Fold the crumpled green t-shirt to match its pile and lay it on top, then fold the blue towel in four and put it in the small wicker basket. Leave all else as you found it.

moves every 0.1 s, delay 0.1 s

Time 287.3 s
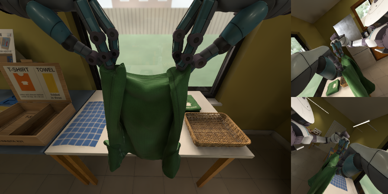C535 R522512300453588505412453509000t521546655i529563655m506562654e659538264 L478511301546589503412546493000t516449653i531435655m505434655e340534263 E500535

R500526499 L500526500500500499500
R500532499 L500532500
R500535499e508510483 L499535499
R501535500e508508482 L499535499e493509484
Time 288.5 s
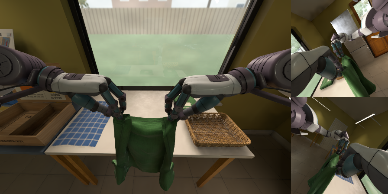C535 R522554300453588504412453509000t521546655i529563655m506562654e666551246 L478554300547588503412547493000t516449653i531435655m505434655e334547246 E500535

R501535501 L499536500
R501536500e503504490 L500537500
R500536500 L500536501
R500536501 L500536501
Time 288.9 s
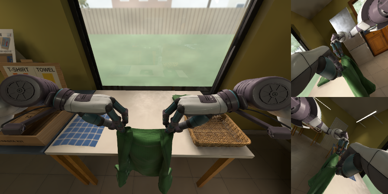C535 R522570300453588504412453509000t521546655i529563655m506562654e667553242 L478570300547588503412548493000t516449653i531435655m505434655e333551243 E500535

R500535502 L500536501
R500534502 L500535501500500501500
R500533502 L500534502
R500532502500501499500 L499533502e501506500
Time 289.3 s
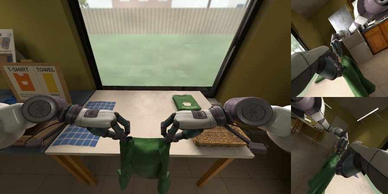C535 R522585300453588504412453509000t521546655i529563655m506562654e667558241 L478585301547588503412547493000t516449653i531435655m505434655e333556242 E500535

R500532505e499507501 L499533505500500501500
R500532509500500498500 L500532509501500502500
R501532515500500498500 L501533513500500503500
R500534519500500498500 L500533519
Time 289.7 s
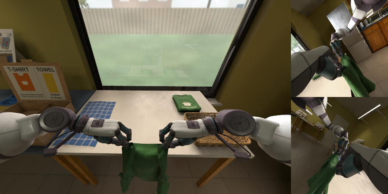C535 R522600303455589504411454509000t521546655i529563655m506562654e665563243 L478599304546589503411546494000t516449653i531435655m505434655e335560245 E500535

R500532523500501498500 L500532523500500502500
R500529525500501497500 L500530525500500502500
R501527527 L501527526500500503500
R500524528500500498500e490513517 L501523528e511511519
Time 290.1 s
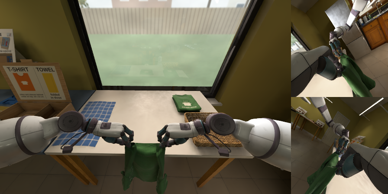C535 R522613313457590504410457509000t521546655i529563655m506562654e661571249 L478613314543590503410543494000t516449653i531435655m505434655e339568252 E500535

R500518528500500497500 L501518528500499503500
R500513528500501497500 L500514528500499503500
R500511528500502497500 L501512528500498503500
R500509529500502496500 L501509529500498504500
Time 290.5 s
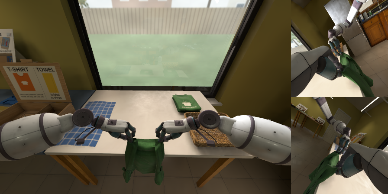C535 R522621325460592504409460510000t521546655i529563655m506562654e656576257 L478621326540592502409540493000t516449653i531435655m505434655e344572260 E500535

R500508531500502495500 L501508531500498505500
R500508533500502496500e487502522 L501507533500498504500e513502522
R500507535500502496500 L501507534500498504500e514502522
R500506536500502496500 L501506535500498504500e515502522
